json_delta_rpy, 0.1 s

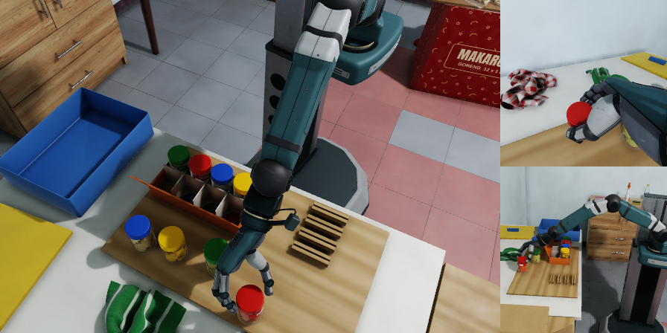R 266 -758 874, 58 -27 -77, -50 -86 -7, 59, tips 15 10 124, 21 84 126, 4 83 126. Base. Camera 429 -975 1632, -37 49 -79, 79 61 0

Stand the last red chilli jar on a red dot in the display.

{"arm": {"position": {"x": 0.1, "y": 0.0, "z": -1.3}, "grip": 0.37, "thumb": {"thumb_x": 0.0, "thumb_y": -1.7, "thumb_z": 0.1}, "index": {"index_x": 0.0, "index_y": 4.5, "index_z": 0.1}, "middle": {"middle_x": 0.0, "middle_y": 5.4, "middle_z": 0.1}}}
